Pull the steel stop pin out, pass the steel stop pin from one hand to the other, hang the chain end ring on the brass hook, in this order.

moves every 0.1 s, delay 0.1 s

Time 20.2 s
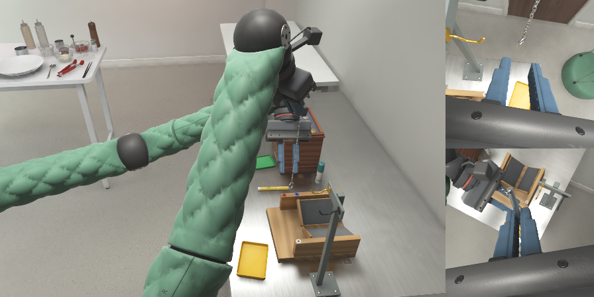C536 R538594411541584537567500425005e466620298 L541648424495570429400500507022e428662471

L502502489500515500500e520472474
L500501489500510500500e517481477
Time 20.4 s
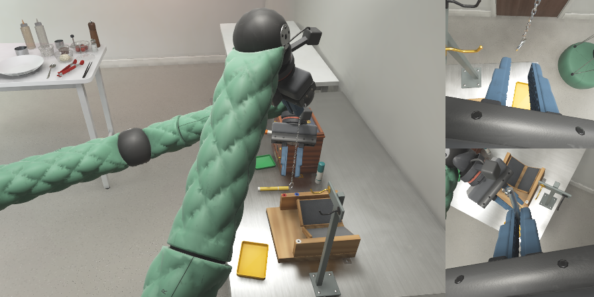C536 R537594411541584537567500425005e466620298 L542649422485569429402500521022e431656468

L497502488500506500497e511490483
L496502490e508494488
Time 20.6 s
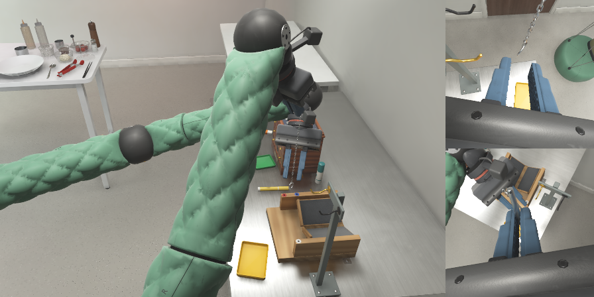C536 R538594411541584537567500425005e466620298 L542650420479569431404500529022e432652466

L497501493e506495490
R498498499
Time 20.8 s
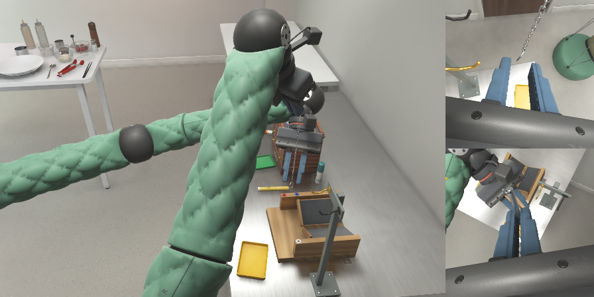C536 R538594411541584537567500425005e466620298 L542651418478569431405500531020e432651466

hold
hold
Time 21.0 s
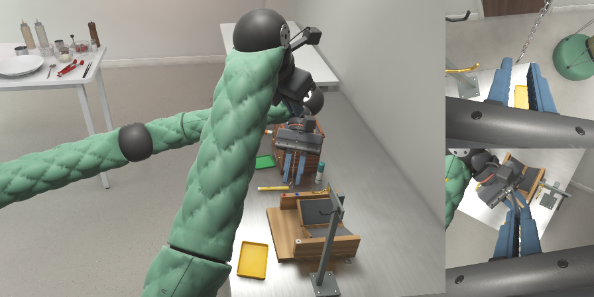C536 R537594411541584537567500425005e466620298 L541651418478569431405500531019e432650467

L498498498500500500480
L498498498
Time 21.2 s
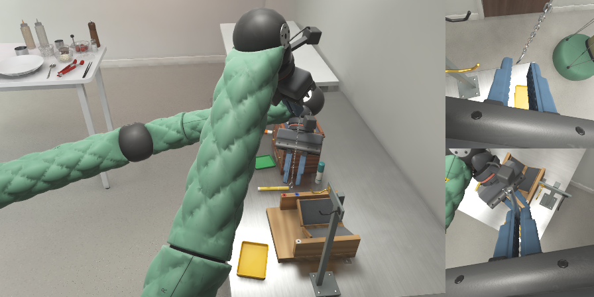C536 R537594411541584537567500425005e466620298 L542651418478569431405500531019e432650466

R498498498
hold
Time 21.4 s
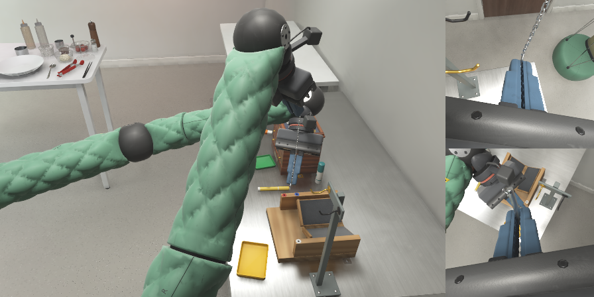C536 R538594411541584537567500425005e466620298 L541651418478569431405500531001e432650466

hold
hold
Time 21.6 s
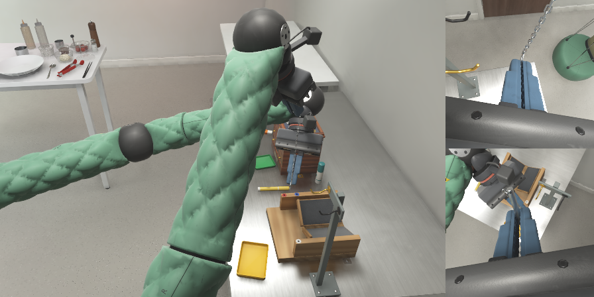C536 R537594411541584537567500425005e466620298 L541651418478569431405500531001e432650466

hold
hold
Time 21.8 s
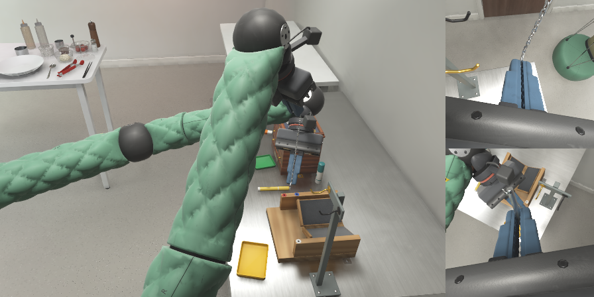C536 R537594411541584537567500425005e466620298 L541651418478569431405500531001e432650466

R499500498
R500501498 L499498498501499500500
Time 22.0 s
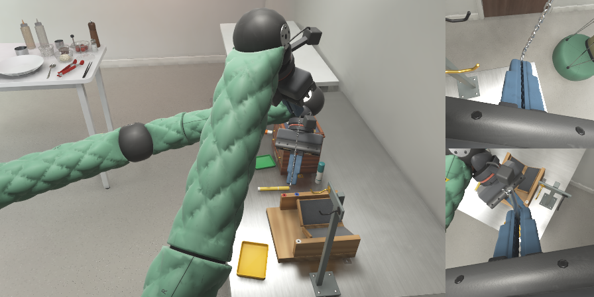C536 R537594411541584537567500425005e466620298 L541651418478569431405500531001e432650466

R502503496 L501499498501496502500
R504503495 L503499498501492505500
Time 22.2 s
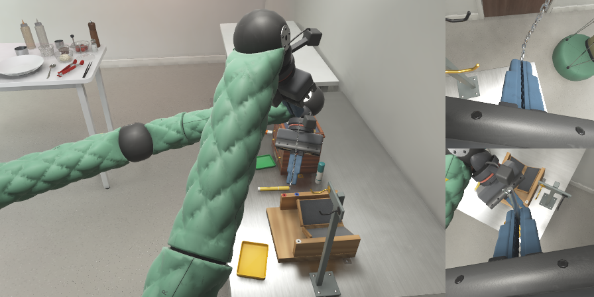C536 R538595411541584537567500425005e466620298 L541651418478569431405500530001e432650466

R506503493 L505500498502488507500
R508502491499500500500 L506500498502485508500
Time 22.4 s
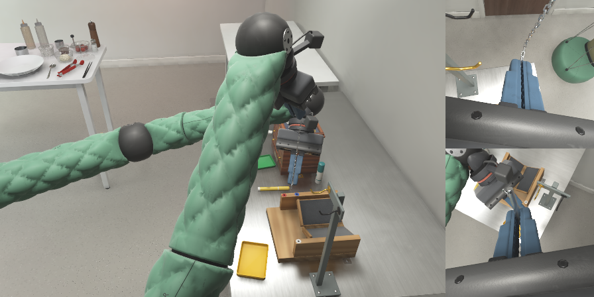C536 R539596410541584537567500425005e466621297 L542651418479569431403496525001e432650466

R510501490 L507500498502483510500
R510501490 L507500498502483510500
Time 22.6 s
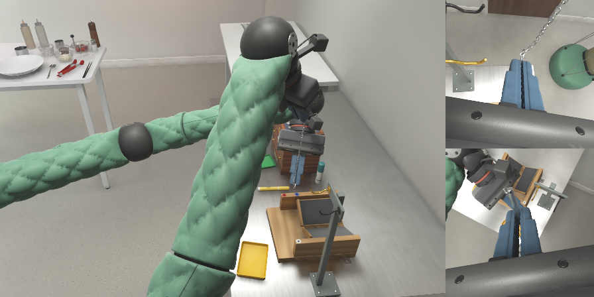C536 R541597408541584536567500425005e467621297 L544652417482569430402490515001e432650467

R511501490 L508500498503483510500
R511501490 L507500498503484510500
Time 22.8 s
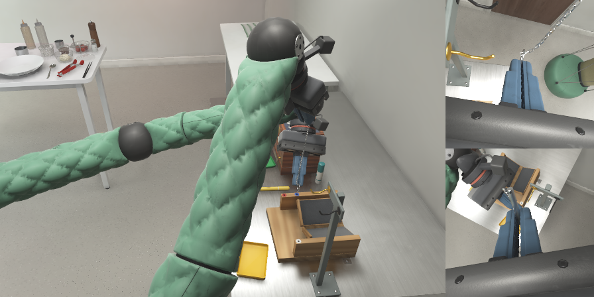C536 R543597407541584536567500425005e467621296 L546652417486569429402483503001e432650467

R509500491 L506500498502486508500
R507500492 L504500499501489506500
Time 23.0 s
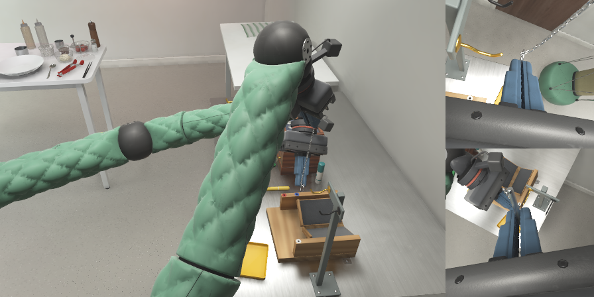C536 R546598405541584536567500425005e467621295 L548652417489569429403475491001e431650467

R504500494 L502500499501493504500
hold
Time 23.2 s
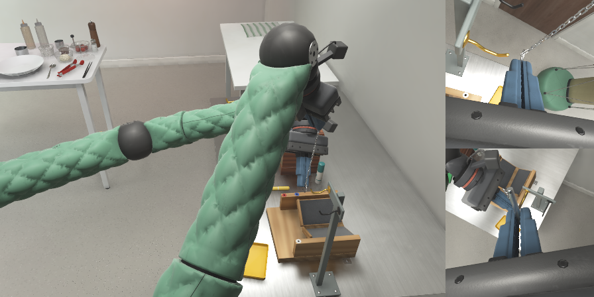C536 R548598404541584536567500425005e467621295 L549653417492570429406471483001e431650468

R499498498 L499498498500499500500
hold
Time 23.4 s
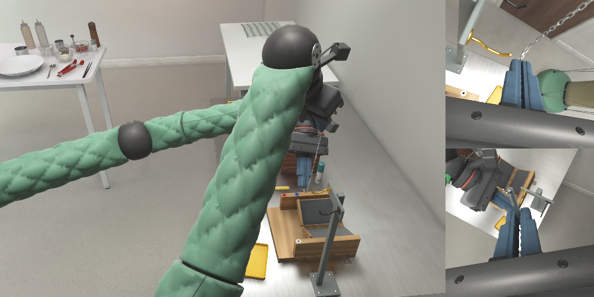C536 R548599403541584536567500425005e467621294 L549653417492570429407469480001e431650468

hold
hold
R500499498 L500499499
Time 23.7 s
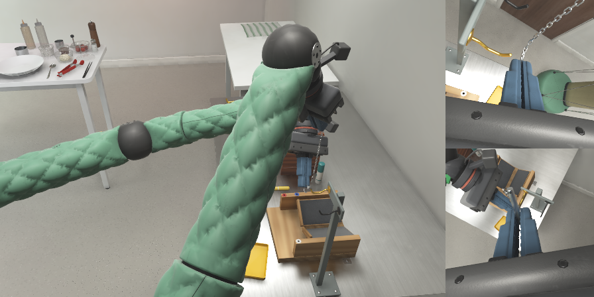C536 R548598403541584536567500425005e467621294 L549653417492570429407469480001e431650468

R501501498 L502499499
R503503499 L504500500
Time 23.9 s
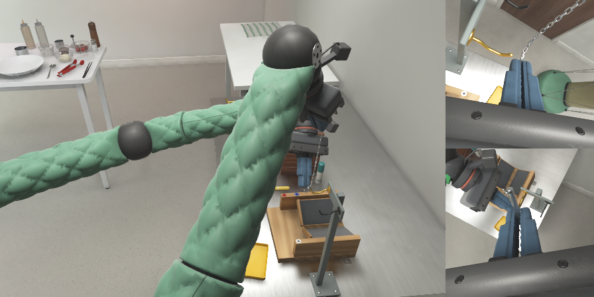C536 R549599403541584536567500425005e467621294 L550653417492570429407470480001e431650468

R505504499 L505501500
R505505499 L505503500
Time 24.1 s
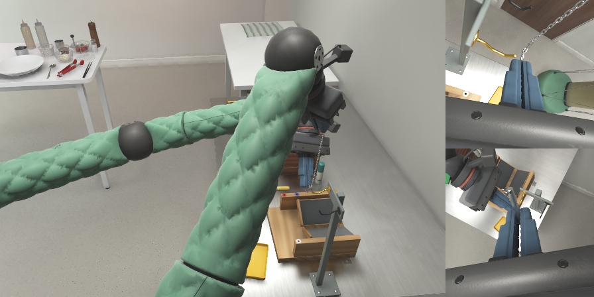C536 R550600403541584536567500425005e467621295 L551654418493570429407470480001e432649467

R505505499 L504504500
R505504499 L503504500
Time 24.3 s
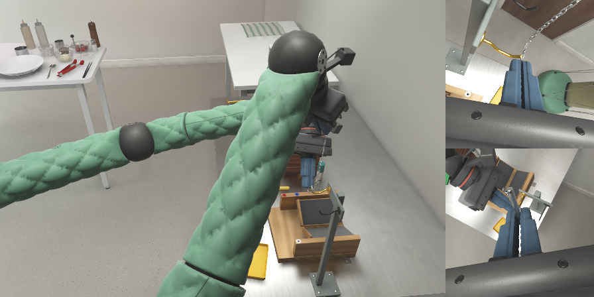C536 R551601403541584536567500425005e467622295 L552655418492570429407469480001e433649465

R505504499 L503505499
R504504499 L503505499501500501500
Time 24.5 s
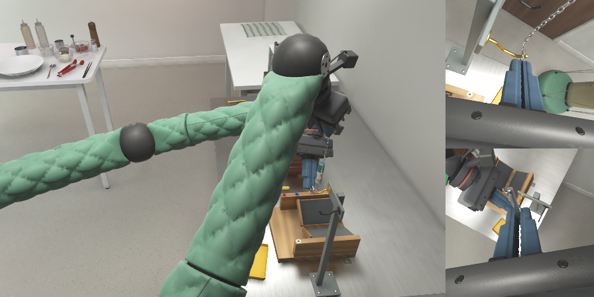C536 R553603404541584536567500425005e467622295 L553656418492570429407470480001e433649464

R504504499 L504504499
R503503499 L503501499
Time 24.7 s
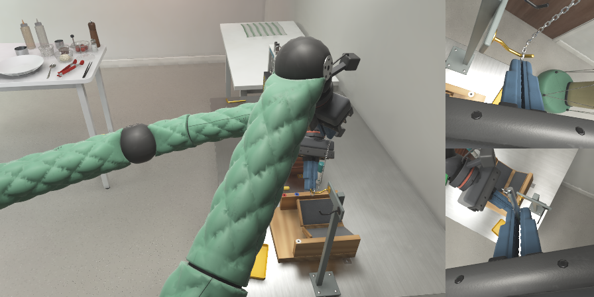C536 R554604404541584536567500425005e467623296 L554657418492570429407469480001e434649463

R501501499 L502500499500500499500
hold
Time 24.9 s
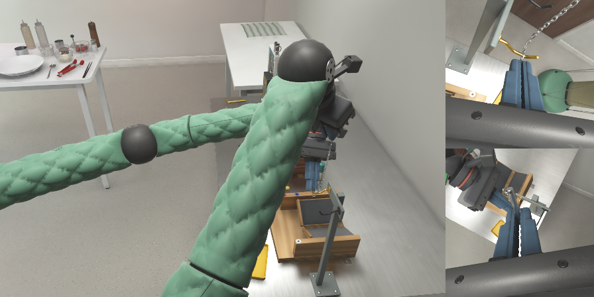C536 R555605404541584536567500425005e467623296 L555658418492570429407469480001e435649462

hold
hold
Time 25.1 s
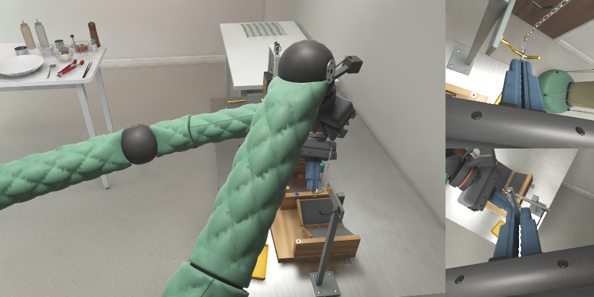C536 R555605404541584536567500425005e467623296 L556658419492570429407469480001e435649461

hold
hold
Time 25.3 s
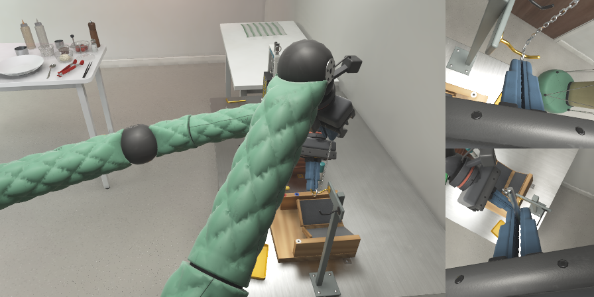C536 R555605404541584536567500425005e467623296 L556658419492570429407469480001e435649462

hold
hold
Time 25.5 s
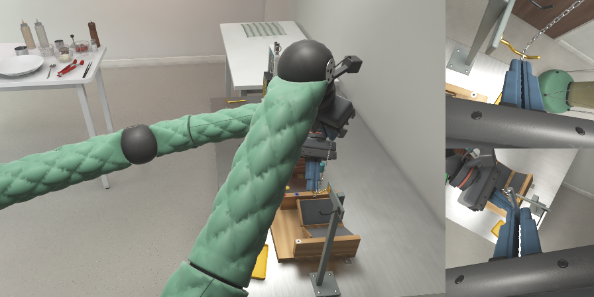C536 R555605404541584536567500425005e467623296 L556658418492570429407469480001e435649461

hold
hold
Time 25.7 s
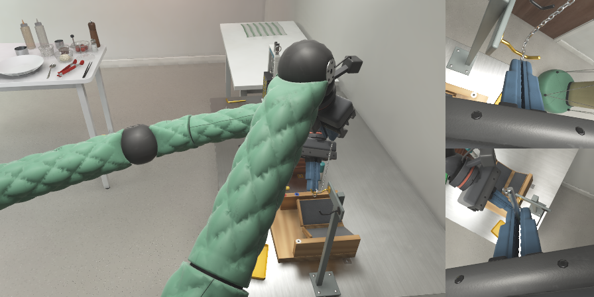C536 R555605404541584536567500425005e467623296 L556658418492570429407469480001e435649461

L498498498500500500510
L498498498500500500509
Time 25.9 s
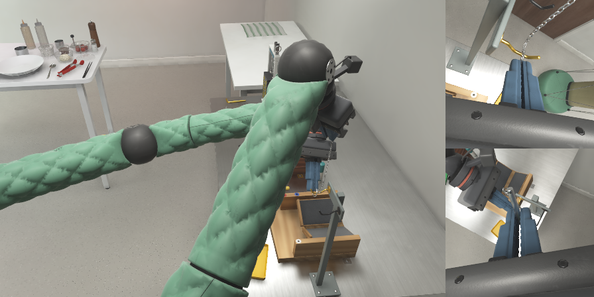C536 R555605404541584536567500425005e467623296 L556658419492570429407469480001e435649461

hold
hold
